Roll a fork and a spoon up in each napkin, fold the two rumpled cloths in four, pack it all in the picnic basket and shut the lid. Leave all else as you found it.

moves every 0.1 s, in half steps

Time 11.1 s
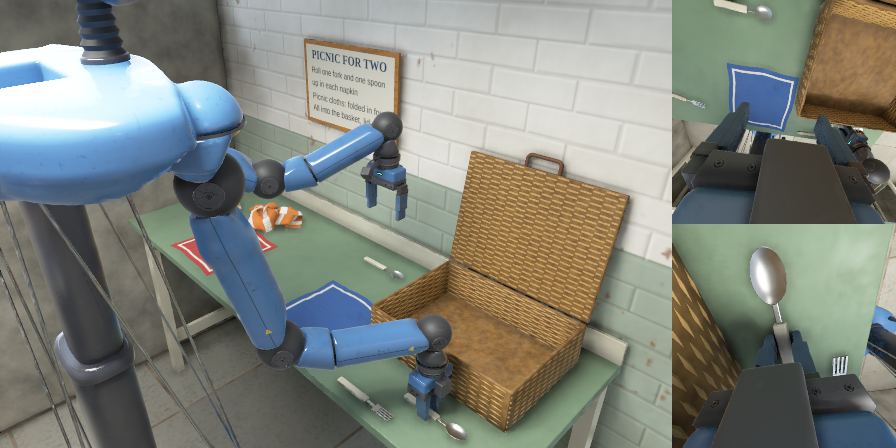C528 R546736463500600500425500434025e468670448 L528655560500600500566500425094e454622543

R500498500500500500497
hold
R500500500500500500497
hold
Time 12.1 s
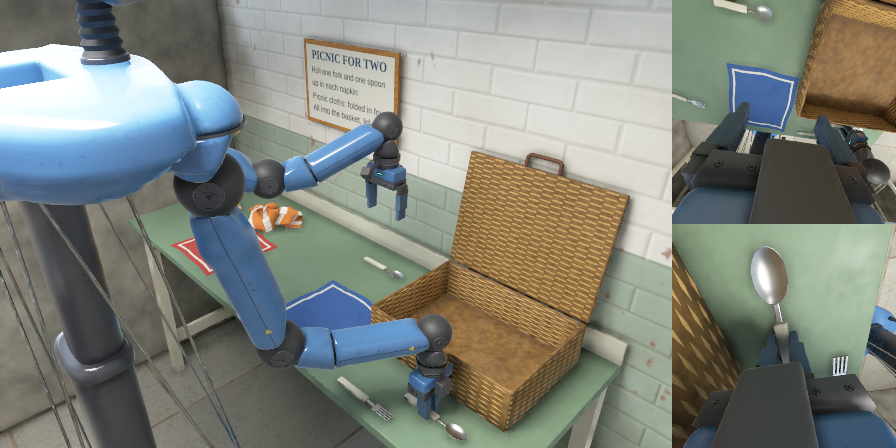C528 R546736463500600500425500434017e468670448 L528655560500600500566500425094e454622543

R500498500500500500497
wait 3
R498494500
R496486499
R492476501
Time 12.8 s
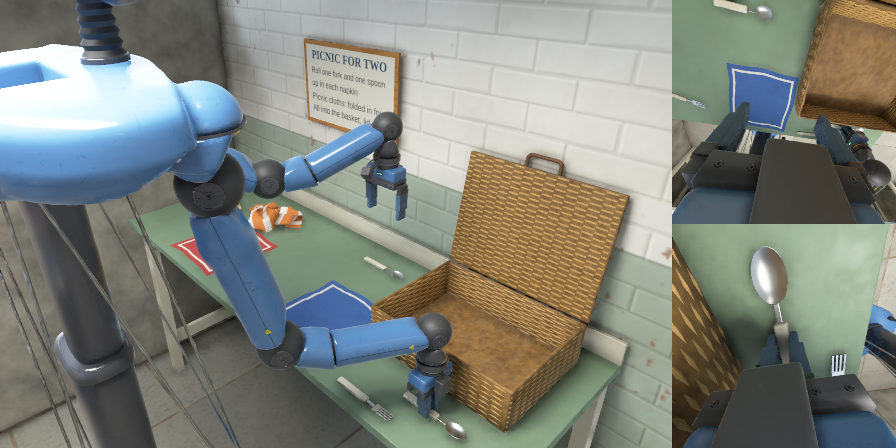C528 R546734463500600500425500434017e467670448 L528655560500600500566500425094e454622543

R487468506
R480468515
R470472526
R458480540
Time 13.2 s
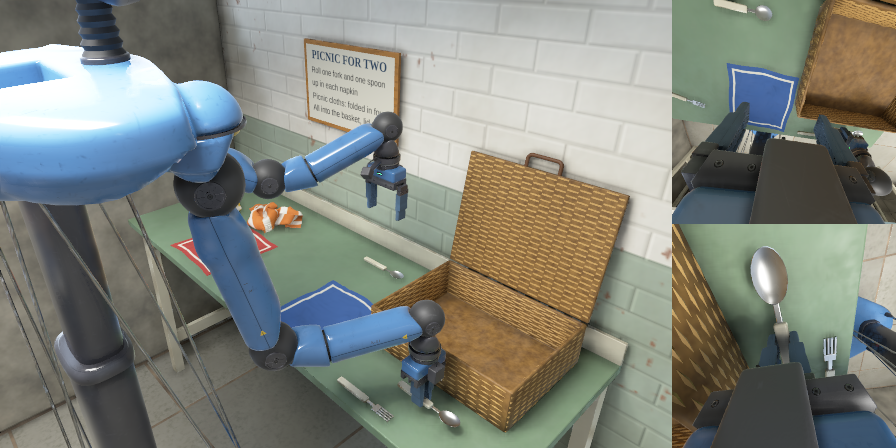C528 R541727467500600500425500434017e463671448 L528655560500600500566500425094e454622543

R450488551
R447494559
R442498562
R442498564
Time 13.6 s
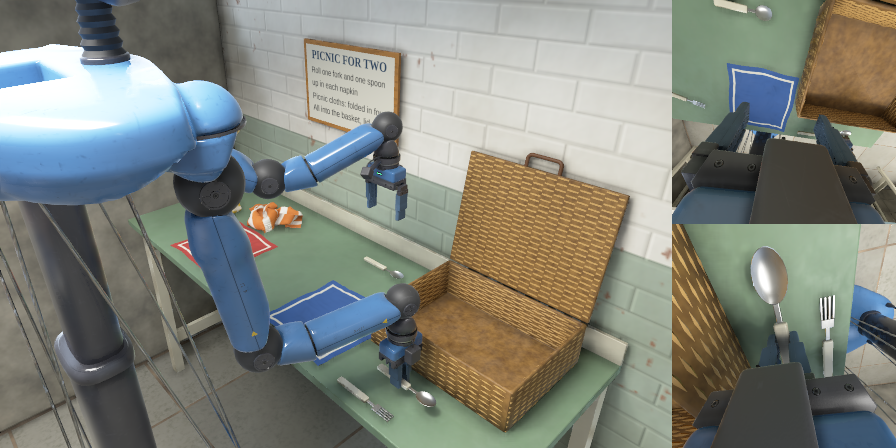C528 R531726477500600500425500434017e456672448 L528655560500600500566500425094e454622543

R442498564
R442498564
R442498564
R442498562
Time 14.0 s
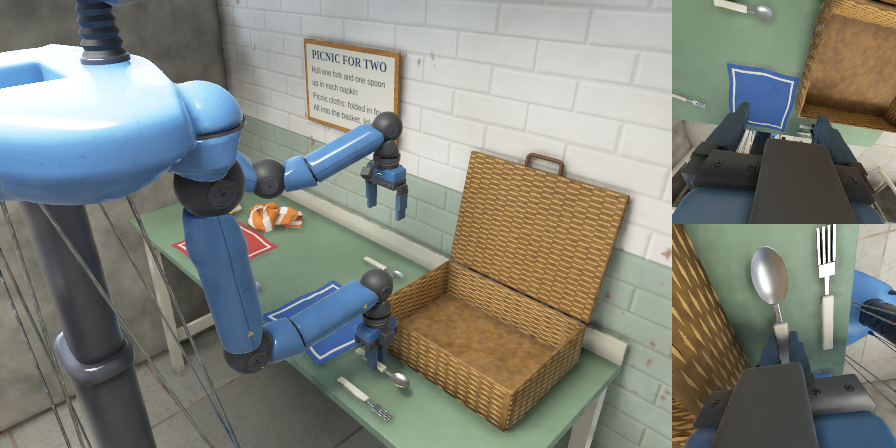C528 R518725492500600499425500434017e451672448 L528655560500600500566500425094e454622543

R442498562
R442498564
R442498564
R444498565
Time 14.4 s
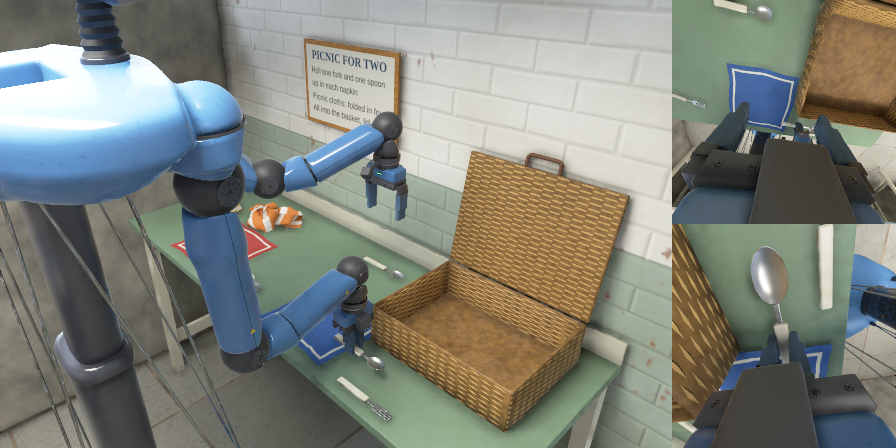C528 R503725508500600499425500434017e450672448 L528655560500600500566500425094e454622543

R444498565
R444500567
R446502567
R448504567
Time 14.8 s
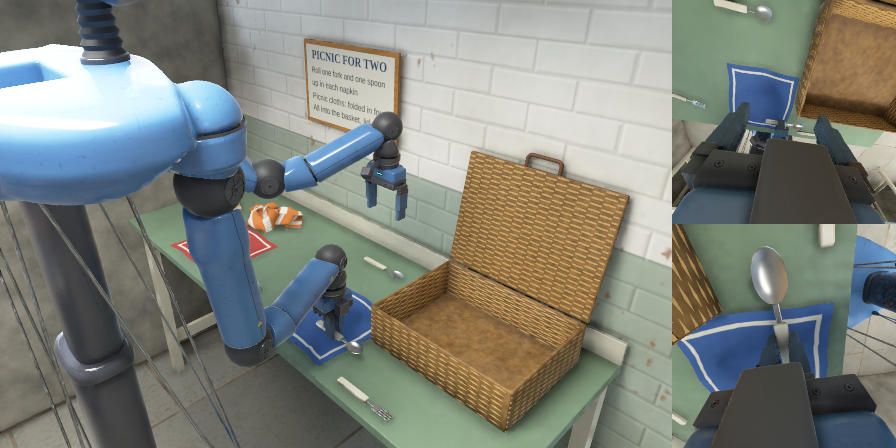C528 R491725522500600499425500434017e451672453 L528655560500600500566500425094e454622543

R449508569
R451508570
R452508568
R457508560
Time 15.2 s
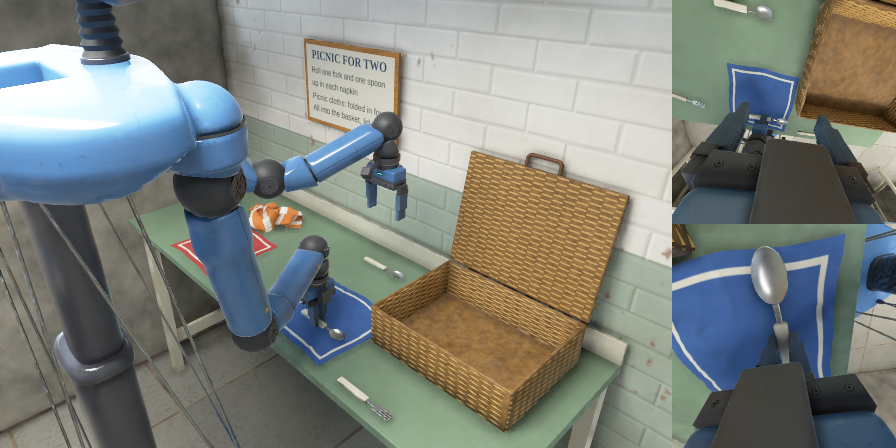C528 R480727538500600499425500434017e453670462 L528655560500600500566500425094e454622543

R464506551
R474504537
R485502522
R493500509
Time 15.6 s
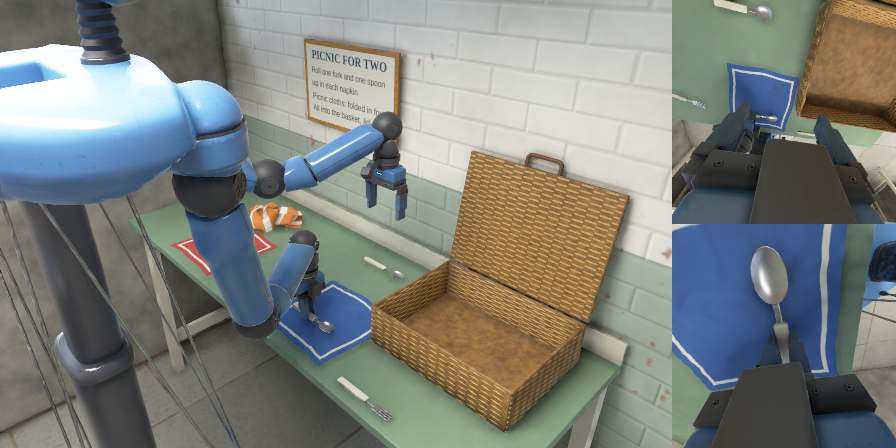C528 R474729546500600500425500434017e453669469 L528655560500600500566500425094e454622543

hold
hold
hold
R500502500
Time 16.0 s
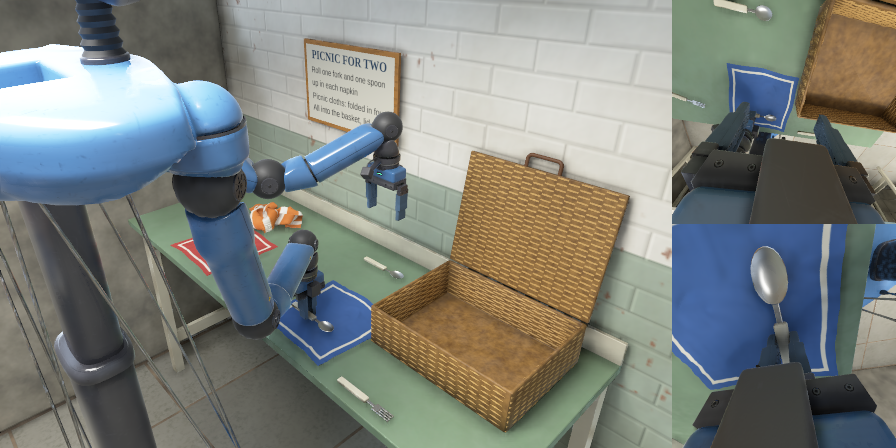C528 R473729546500600500425500434017e453669469 L528655560500600500566500425094e454622543

R502506500
R502512500
R502518498
R502520498
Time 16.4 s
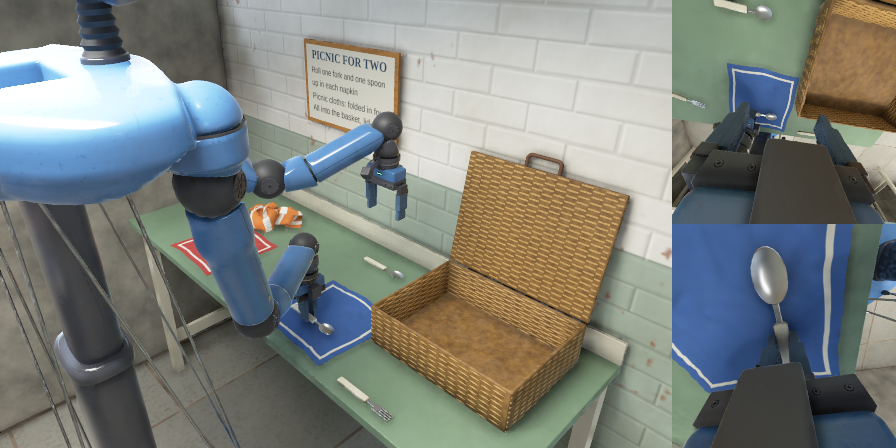C528 R474731547500600500425500434017e453669469 L528655560500600500566500425094e454622543

R502518498
R500512498
R500508500
R500504500
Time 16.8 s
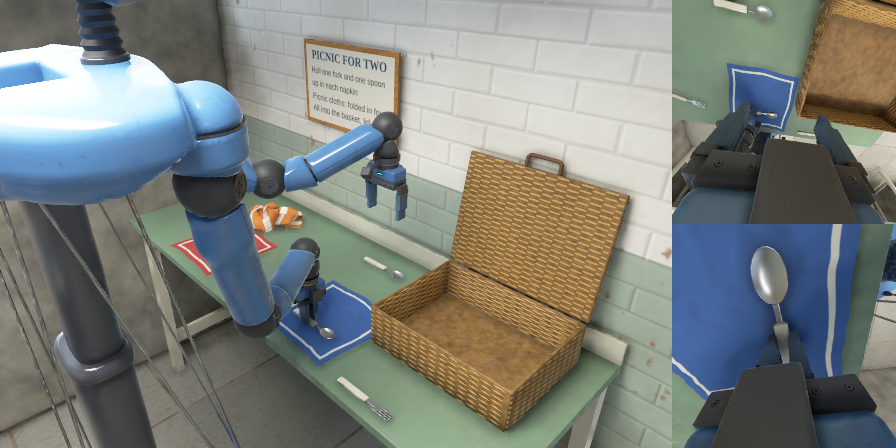C528 R474734546500600500425500434017e453669469 L528655560500600500566500425094e454622543

hold
hold
R500500500500500500519
hold
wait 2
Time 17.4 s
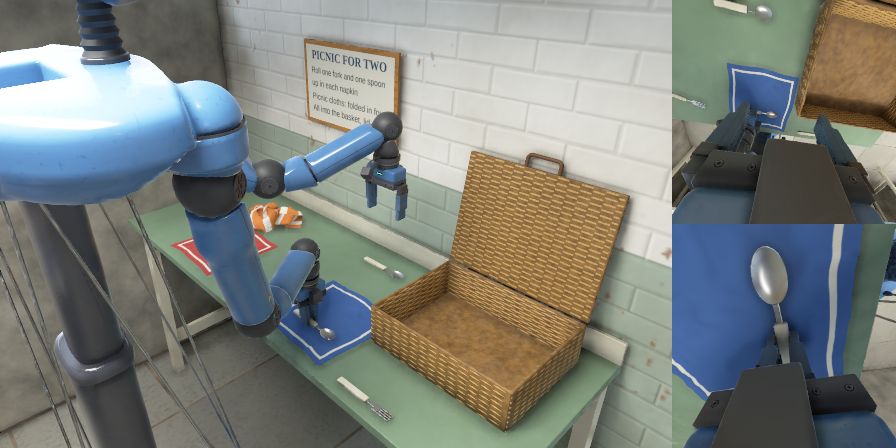C528 R474735546500600500425500434024e453669469 L528655560500600500566500425094e454622543

hold
hold
hold
hold
R498494498
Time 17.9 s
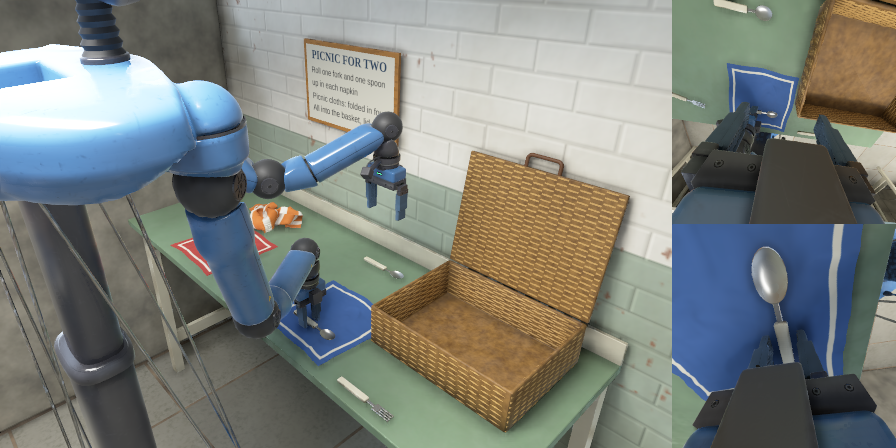C528 R474735546500600500425500434036e453669469 L528655560500600500566500425094e454622543

R498486498
R501476496
R503468494
R509466483
